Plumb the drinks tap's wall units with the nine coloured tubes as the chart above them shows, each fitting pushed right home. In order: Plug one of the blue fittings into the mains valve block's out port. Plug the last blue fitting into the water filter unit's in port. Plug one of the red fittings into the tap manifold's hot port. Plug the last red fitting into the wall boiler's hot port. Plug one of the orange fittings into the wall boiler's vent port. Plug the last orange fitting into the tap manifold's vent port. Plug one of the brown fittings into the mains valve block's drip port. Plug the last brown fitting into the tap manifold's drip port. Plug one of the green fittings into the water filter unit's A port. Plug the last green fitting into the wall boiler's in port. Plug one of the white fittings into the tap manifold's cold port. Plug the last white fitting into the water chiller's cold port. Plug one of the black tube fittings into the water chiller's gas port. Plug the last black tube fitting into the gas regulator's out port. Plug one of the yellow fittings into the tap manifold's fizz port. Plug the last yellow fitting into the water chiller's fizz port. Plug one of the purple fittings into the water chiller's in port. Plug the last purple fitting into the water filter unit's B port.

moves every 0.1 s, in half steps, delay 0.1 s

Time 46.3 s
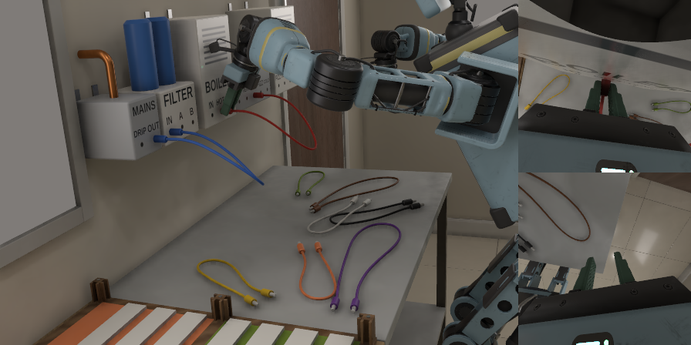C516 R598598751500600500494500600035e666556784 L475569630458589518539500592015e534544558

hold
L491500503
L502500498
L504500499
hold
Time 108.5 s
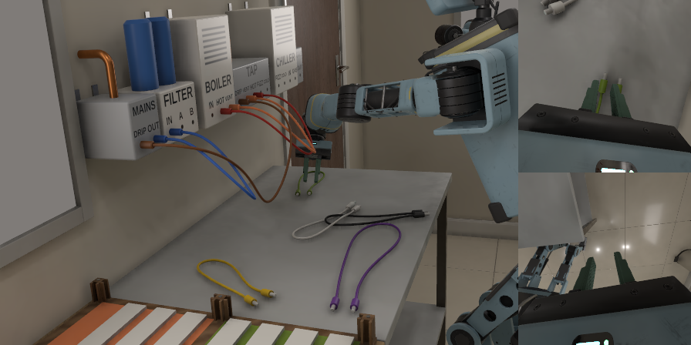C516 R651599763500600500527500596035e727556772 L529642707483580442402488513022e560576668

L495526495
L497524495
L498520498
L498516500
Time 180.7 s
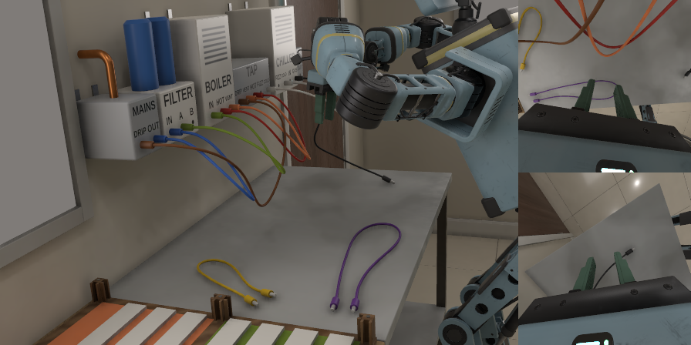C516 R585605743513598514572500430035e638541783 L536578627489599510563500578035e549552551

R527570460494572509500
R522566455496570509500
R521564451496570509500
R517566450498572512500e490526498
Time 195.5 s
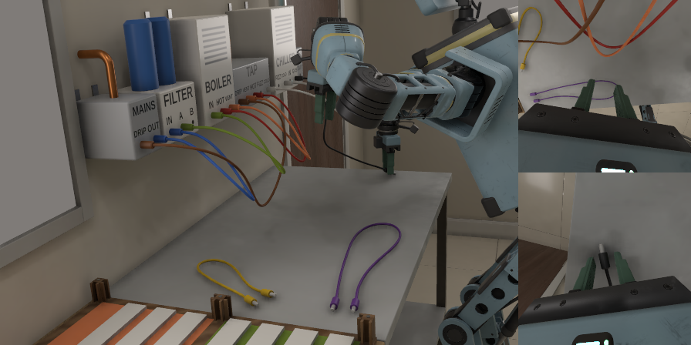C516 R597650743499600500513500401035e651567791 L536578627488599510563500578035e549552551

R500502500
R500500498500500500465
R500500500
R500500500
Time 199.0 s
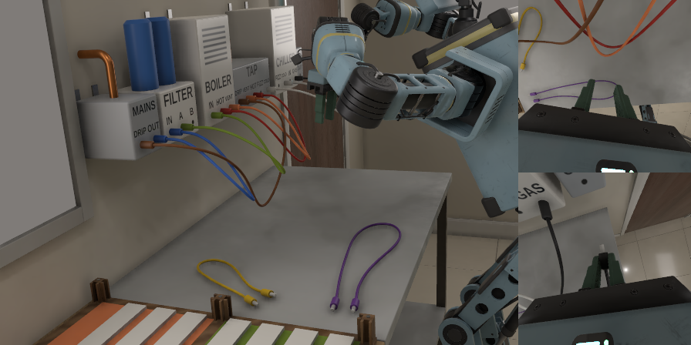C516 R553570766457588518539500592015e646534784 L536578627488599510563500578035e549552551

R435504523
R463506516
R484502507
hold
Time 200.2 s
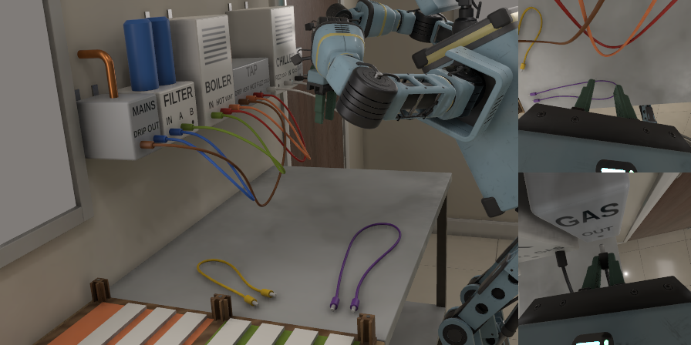C516 R537570774455588518538500593015e637535780 L535578627488599510563500578035e549552551

R483502507
R485498505
hold
hold
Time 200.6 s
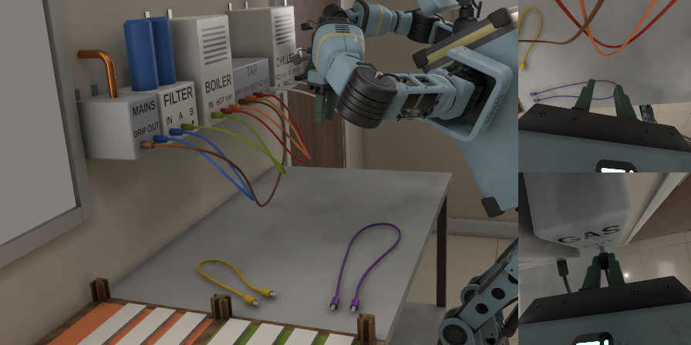C516 R535570775455587518537500593015e635535779 L536578627488599510563500578035e549552551

hold
R489502504
R483502507
R480502509
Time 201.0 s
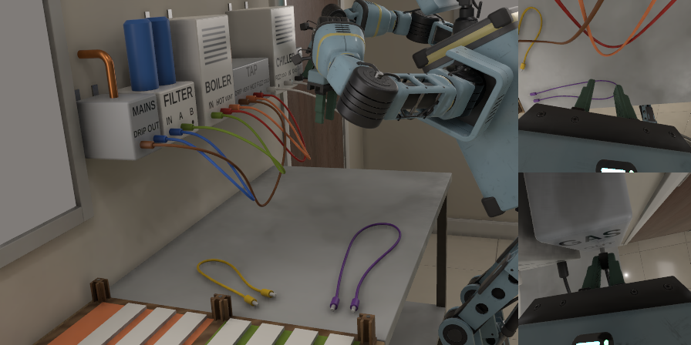C516 R534570776455588518537500593015e634536778 L536578627488599510563500578035e549552551

R480502509
R478502510
R476502512
R480502509
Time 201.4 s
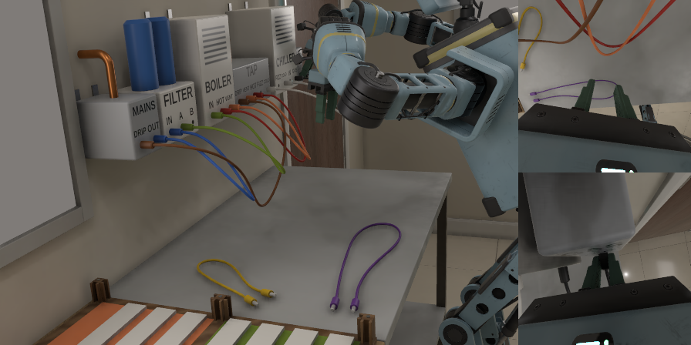C516 R532570776457588517538500593015e631536776 L536578627488599510563500578035e549552551

hold
hold
hold
R493502505
R502500500
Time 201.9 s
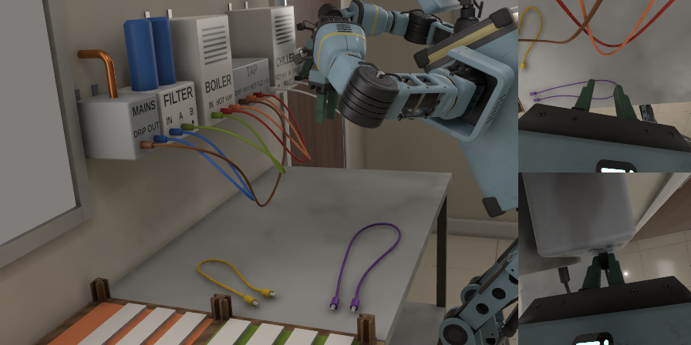C516 R532570776456588518538500593015e631536776 L536578627488599510563500578035e549552551

R504500499
hold
hold
hold
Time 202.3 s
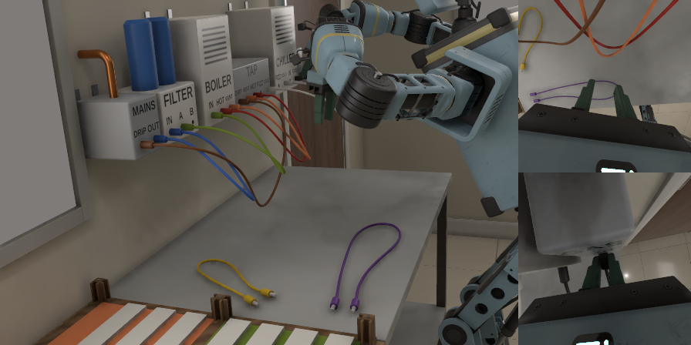C516 R532570776455587518537500593015e632536777 L535578627489599510563500578035e549552551

R500500500500500498521
hold
R500500500
hold
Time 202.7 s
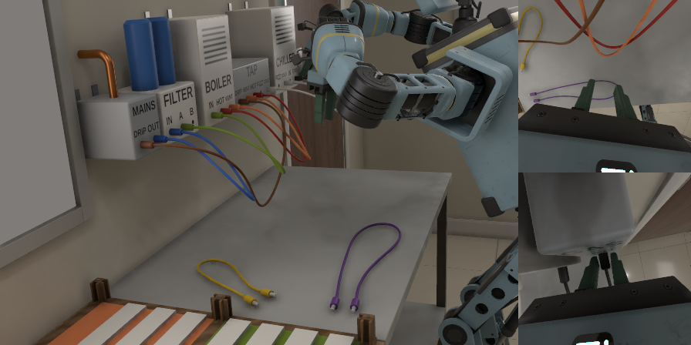C516 R532570776455588518538500593030e632536777 L536578627488599510563500578035e549552551

hold
hold
hold
R513488494 L497502485502492502500
R530474489 L492506466502480502500
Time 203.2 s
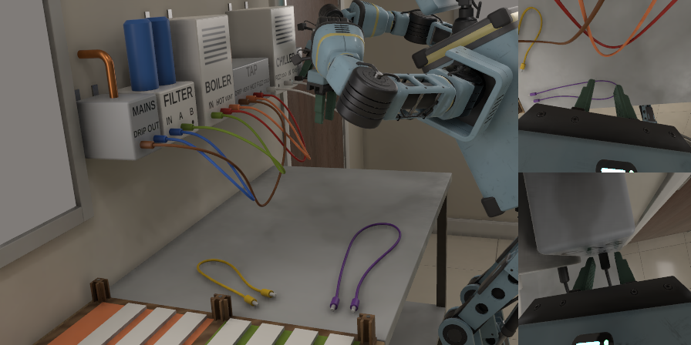C516 R533570776456588518538500593036e633535777 L535579626488599510561500579035e550552550

R562462483498498498500 L489510445503460505500
R591464480497496491500 L486512432505442509500
R611492491494492487500 L485514426504434511500
R623526507493490483500e588508544 L485516422502432513500
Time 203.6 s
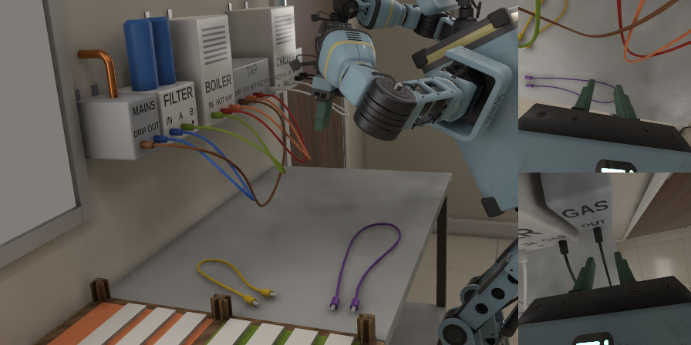C516 R548563772458589516535499594036e642532781 L532581614480598507532500595035e557557543

R625546514494490479500e592516541 L487518423500430512500
R626550512492488478500e589526536 L489520423500430512500
R625554506492488478500e590528530 L490524421498430512500
R624558500494490479500e587530524 L494526422496430511500
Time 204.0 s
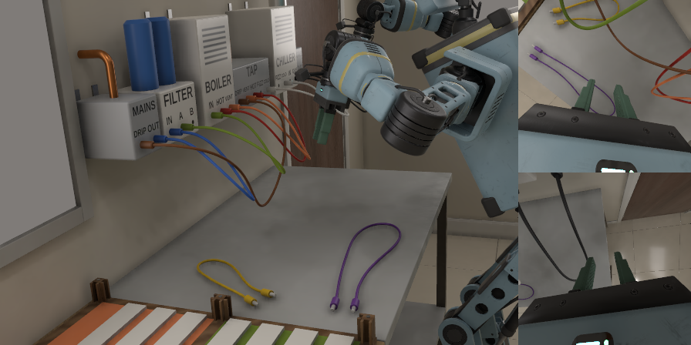C516 R579574775472596508527500596036e667537792 L529586595470595492472499596035e571564534

R623560495496490477500 L497528422494428511500e540504481
R621562495496488477500 L499530423492428511500
R620564497494490477500 L503534425490430508500
R620564499494490477500 L507536426490430508500
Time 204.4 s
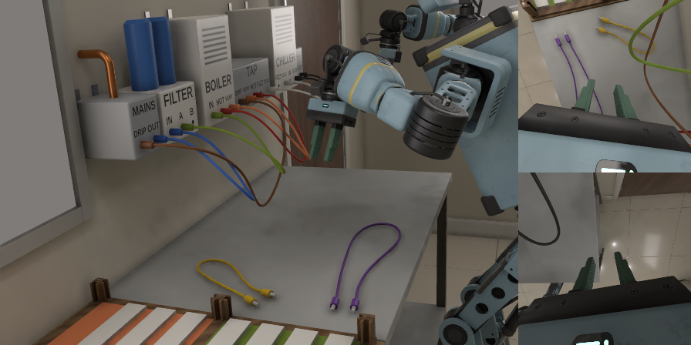C516 R605587774487599503519500598036e685545795 L529593578473592471426500567035e579565530

R608556499495490481500 L509536428488430508500e532442489
R593548500497492483500 L512540431489430504500e525422494
R567534502498494487500 L518544424487420504500e518418499
R538520501 L523550419485412505500e509428504
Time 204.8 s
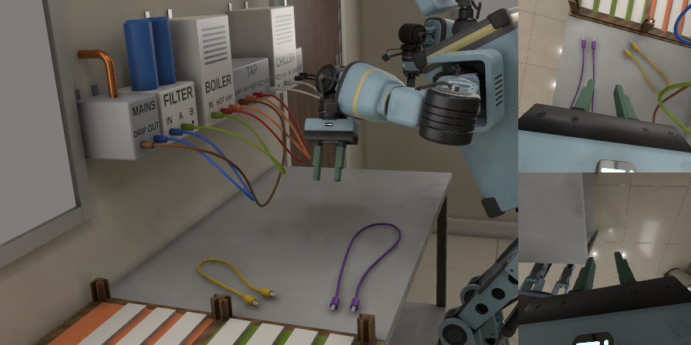C516 R624596773498600500514500599036e698552794 L531599566485589457406500533035e583559528

R516512499499500496500 L525554427484416501500e494442509
L527552440486426498500e486456512
R500500500 L528554446488432498500e484472511
L530558446489434496500
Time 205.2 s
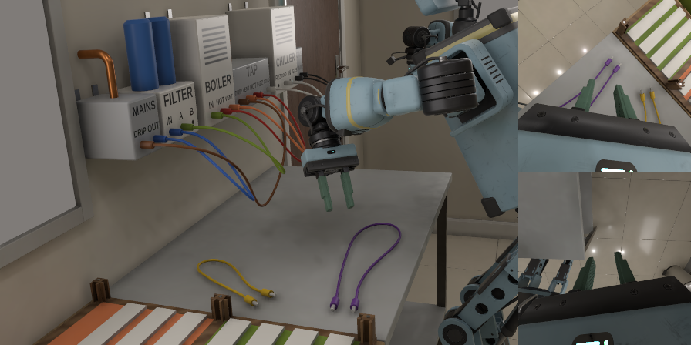C516 R627598773500600500513500599036e702553793 L536611551516583447404500472035e583546530

L529572440492444497500
L518588432494458497500
L489594435496478497500
L453588447
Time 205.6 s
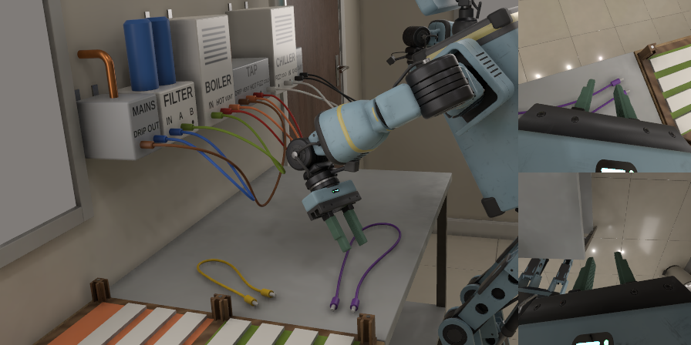C516 R627598773500600500513500599036e702553793 L540630536538579452422500437035e577548532

L412560478
L384528512
L372508534
L373498541
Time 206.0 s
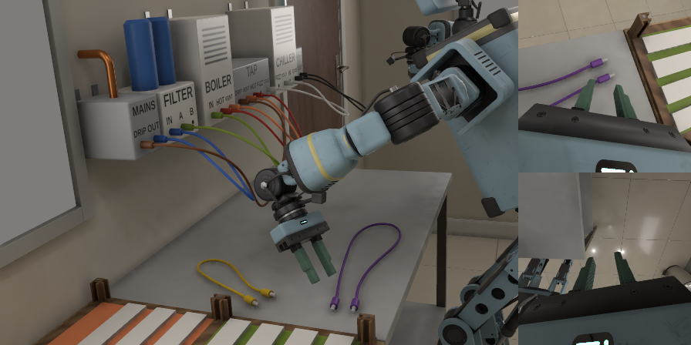C516 R627598773500600500513500599036e702553793 L520639534539579452422500437035e566558537

L385498541
L402502536e431550571
L432506527
L459508515500502502500
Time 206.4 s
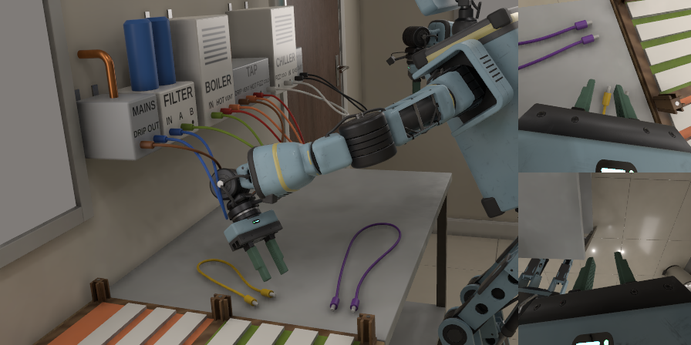C516 R627598773500600500513500599036e702553793 L498640542539579453422501437035e550573551

L483506507
hold
hold
L498500500
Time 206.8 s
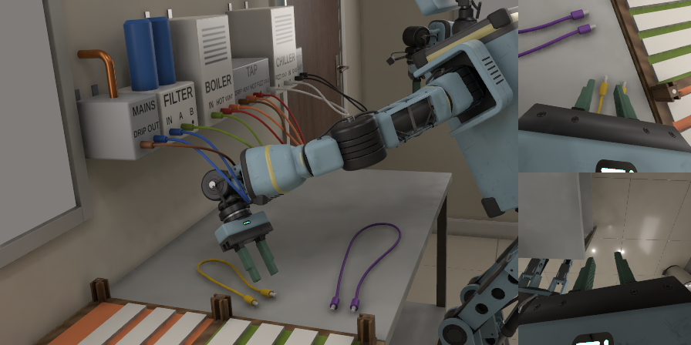C516 R627598773500600500513500599036e702553793 L494641543538579452422500438035e546576556

hold
hold
hold
hold
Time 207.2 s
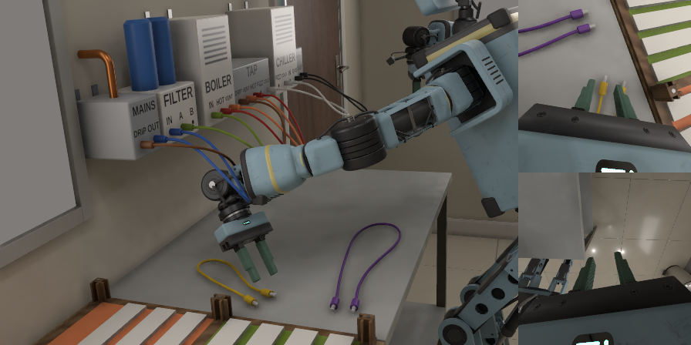C516 R627598773500600500513500599036e702553793 L494641543538579452422500438035e546576556

hold
hold
L500520498
L501538494
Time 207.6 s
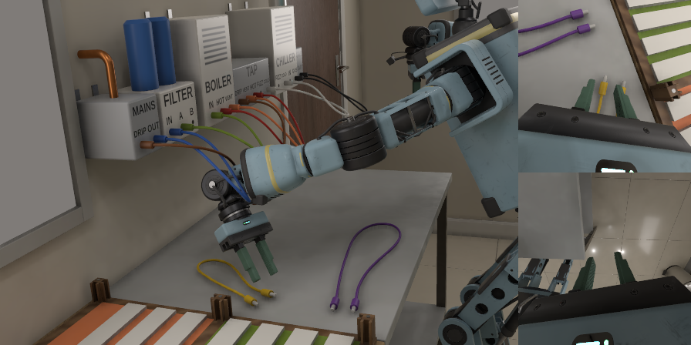C516 R627598773500600500513500599036e702553793 L494641543538579452422500438035e546576556

L503540496
L503530496
L500520498
L500512500
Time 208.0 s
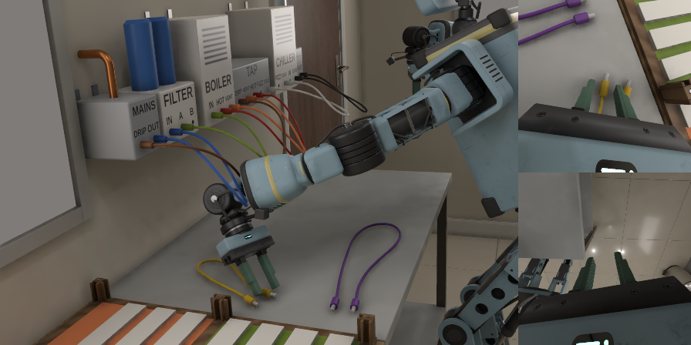C516 R627598773500600500513500599036e702553793 L494649542538579452422500438035e545579558

L500506500
hold
hold
L500500500500498500465
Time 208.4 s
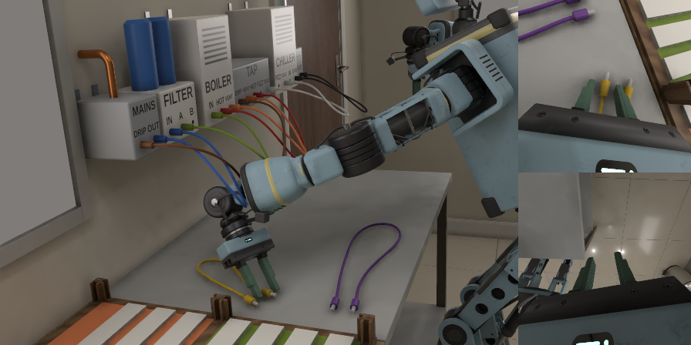C516 R627598773500600500513500599036e702553793 L494650542538579452422500438035e545580559

hold
L500498500500500500500
L500498500
hold
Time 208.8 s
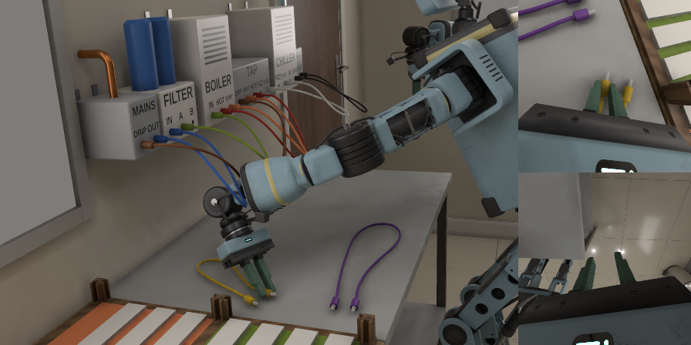C516 R627598773500600500513500599036e702553793 L494650542538579452422500437015e545580559

hold
L504488499
L513474496
L537466486
L563466479
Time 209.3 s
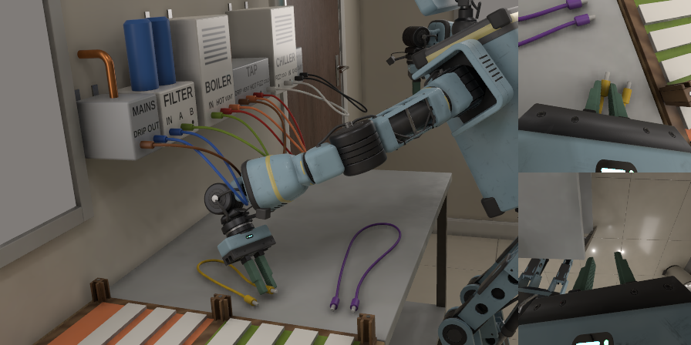C516 R627598773500600500513500599036e702553793 L496647542538579452422500438015e546578556

L582476474502500500500
L590488473502502500500
L594488476502504500500
L591486481504504501500
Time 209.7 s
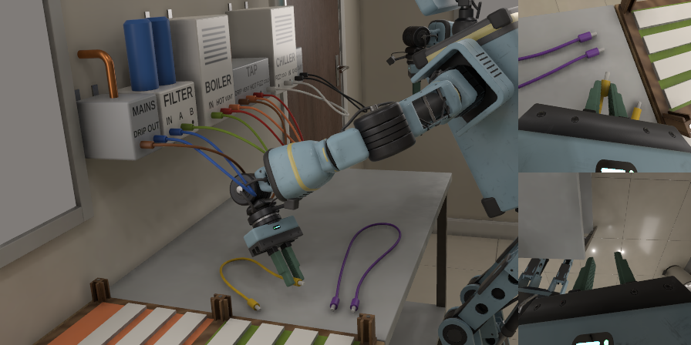C516 R627598773500600500513500599036e702553793 L515642536536580452421499439015e562562539

L571486488504504501500
L546490494502504500500e534474482
L523496498
hold
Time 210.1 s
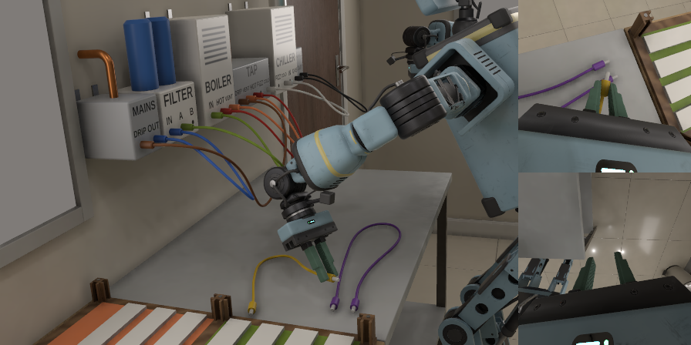C516 R627598773500600500513500599036e702553793 L528639534534581452419500442015e569555535

hold
L500500500
hold
hold
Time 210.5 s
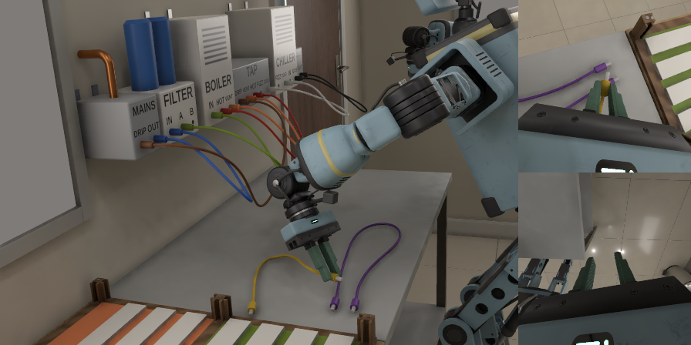C516 R627598773500600500513500599036e702553793 L528639533534581452419500442015e570555535

hold
hold
hold
L502496500
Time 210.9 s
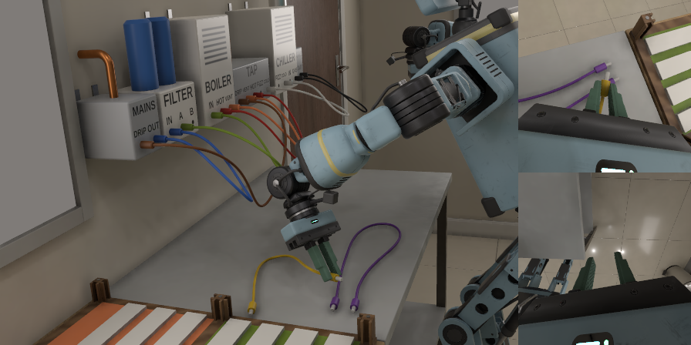C516 R627598773500600500513500599036e702553793 L528639533534581452419500442015e570555535

L508482510502508500500
L516464523504516503500
L523438543508530503500
L522416559509544504500
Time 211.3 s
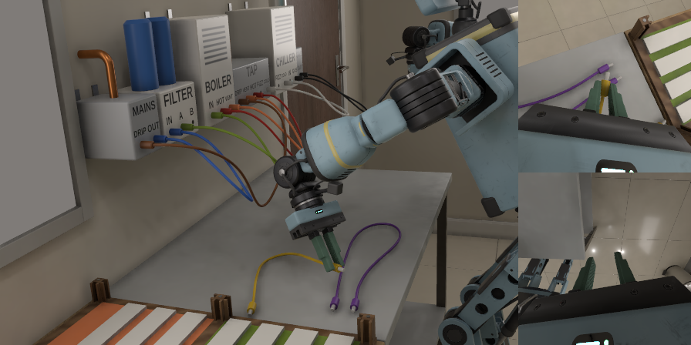C516 R627598773500600500513500599036e702553793 L531633537529582451414500449015e573552533

L514408568509552504500
L504412572510556502500
L497420575510560500500
L494428578512562500500
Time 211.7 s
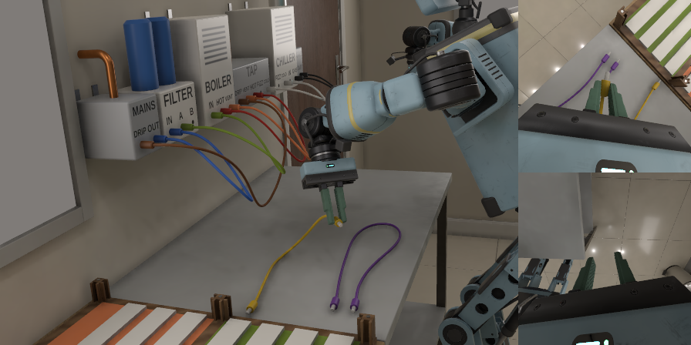C516 R627598773500600500513500599036e702553793 L533614552506586450401500488015e583543531

L494438582513564498500e511506494
L491446584513566496500
L491452586513566494500
L493456586513566494500
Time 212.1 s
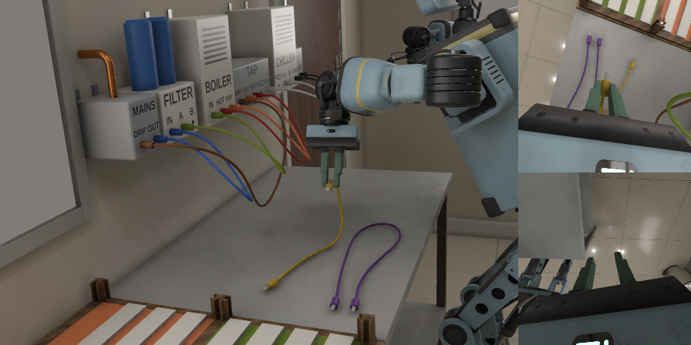C516 R627598773500600500513500599036e702553793 L532601570485591461407500537015e585544530

L495460588512566492500
L496460591512566492500
L501462596510566492500
L509464601508564491500
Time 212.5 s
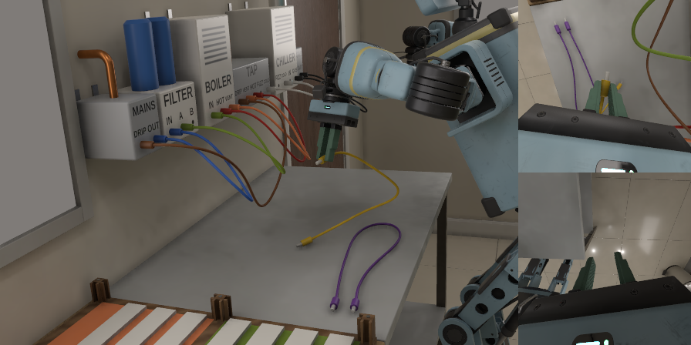C516 R627598773500600500513500599036e702553793 L532590593474595482442500582015e575550533

L513466608506560491500
L517468609504556491500
Re500500498 L518476595501544492500e396548581
L517482578501532496500e425514570
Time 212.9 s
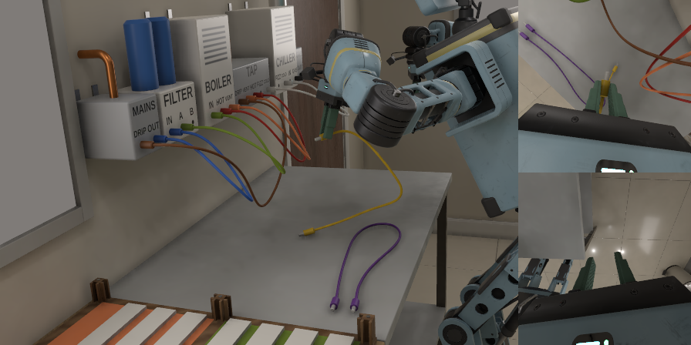C516 R627598773500600500513500599036e702553793 L535584613475597495478500597015e557560543

Re502496498 L518484568501526496500e445490559
L525482579501530496500e443482571
L531478603501536496500e437466592
L533478622501538496500e440446607
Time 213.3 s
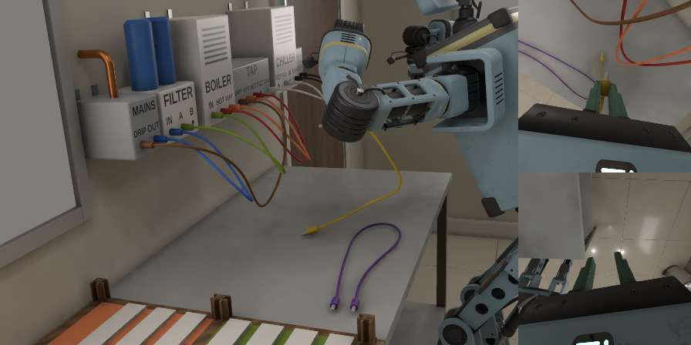C516 R627598773500600500513500599036e702553793 L541580634478597501504500600015e538558565

Re500504500 L530476627500538500500e455430608
L522474628502536502500e472422603
L506472627505532507500e487420595
L478470622506526513500e493440586
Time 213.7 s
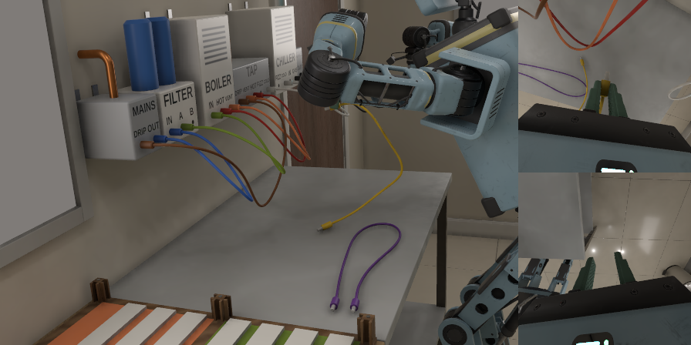C516 R627599773500600500513500599036e702553793 L545575658477597506528501596015e532545583

L442468612509518520500e495468574
L412474598512510524500e496488556
L392478582514504527500e497498542
L389486568510500522500e496506536
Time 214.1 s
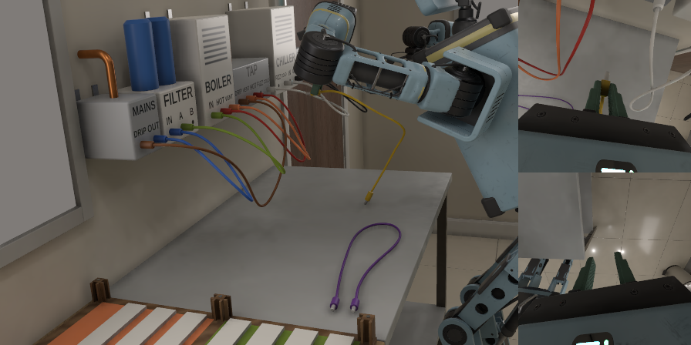C516 R627598773500600500513500599036e702553793 L531569682464592515539500592015e531536601

L395502553506500511500e495512528
L414512536503500505500
L442508520
L466504510
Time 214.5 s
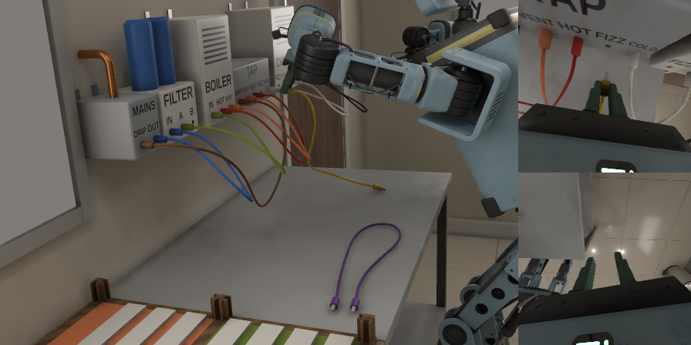C516 R627598773500600500513500599036e702553793 L511569693457589518539500592015e530538609

L485504503
hold
hold
hold
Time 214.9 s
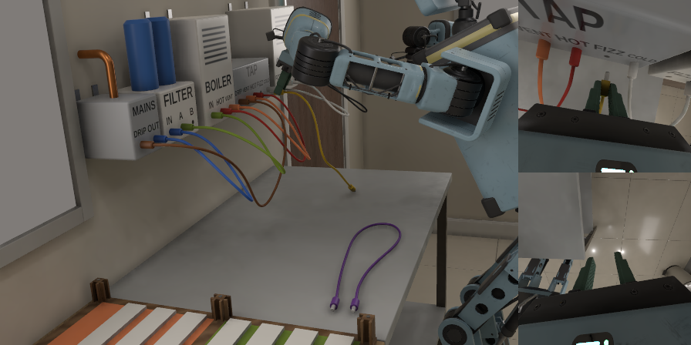C516 R627598773500600500513500599036e702553793 L509569693457588518539500592015e530539609

hold
hold
hold
hold
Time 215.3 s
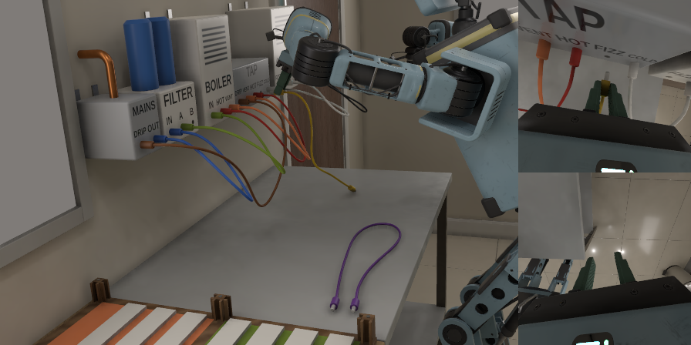C516 R627598773500600500513500599036e702553793 L509569693457588518539500592015e530539609

hold
hold
L484498499
L470496499500502500500
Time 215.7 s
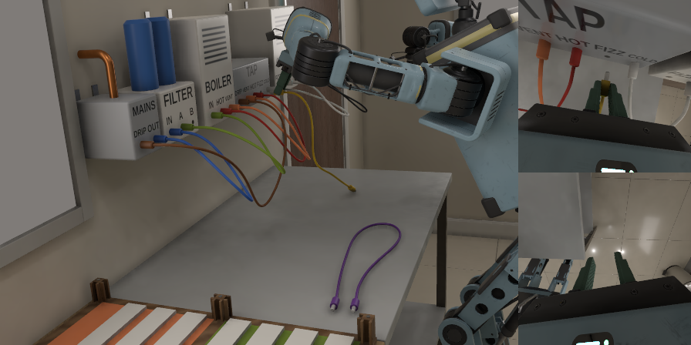C516 R627598773500600500513500599036e702553793 L507569693457588518539500592015e530539609

L471496501
L477498504
L483498507
L486500508
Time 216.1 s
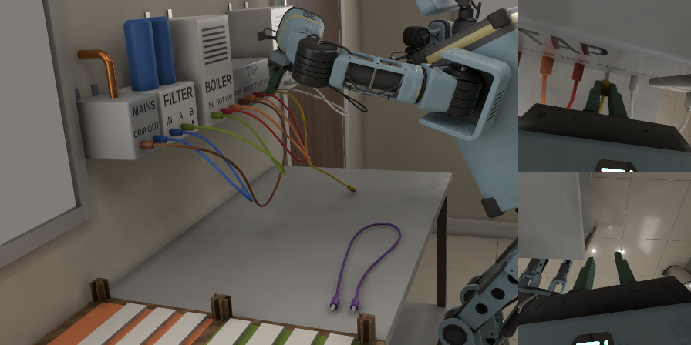C516 R627598773500600500513500599036e702553793 L502569694457589519540500592015e530539610

hold
hold
L496498499
hold
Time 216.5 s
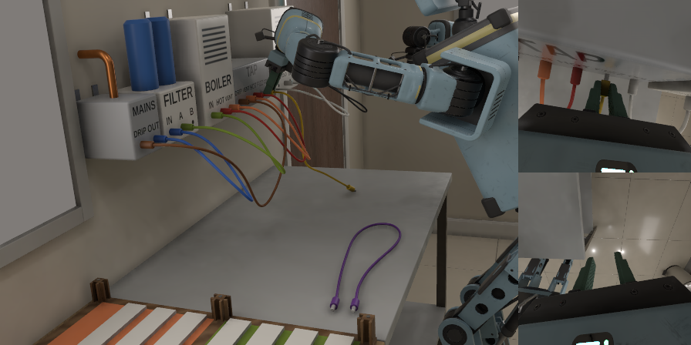C516 R627598773500600500513500599036e702553793 L501569694458589519540500592015e530540611

hold
L489498502
L483498505
L479498506
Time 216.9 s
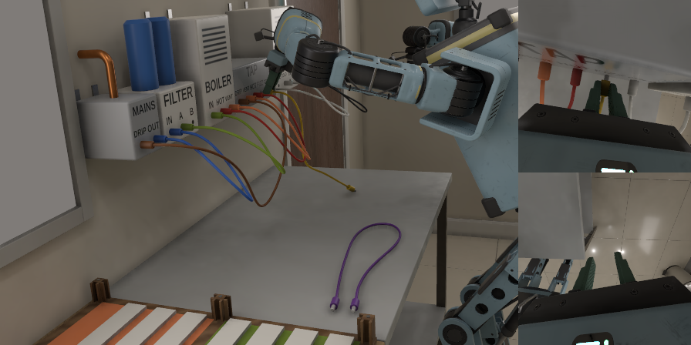C516 R628598773500600500513500599036e702553793 L500569695458589519540500592015e530540611

L479498506
L476500508
L474500510
hold
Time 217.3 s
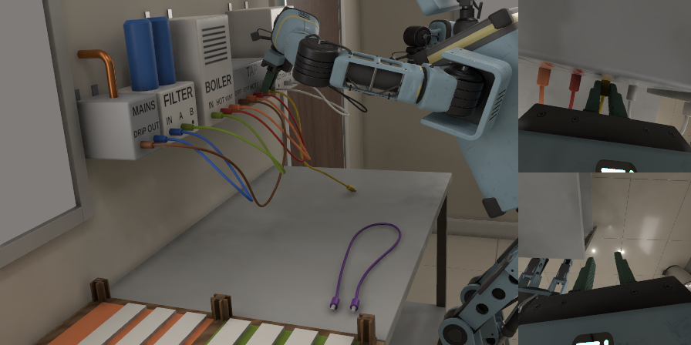C516 R628598773500600500513500599036e702553793 L499569696459589518540500592015e530540613

hold
hold
L492498501
L502498498
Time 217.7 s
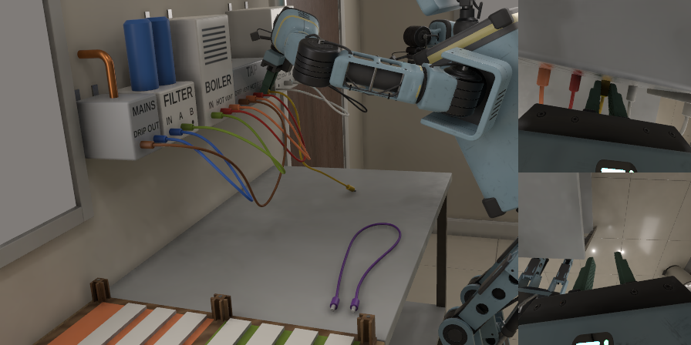C516 R628598773500600500513500599036e702553793 L499569696458589518540500592015e530540613

L505498497
hold
hold
L500498498500500500520
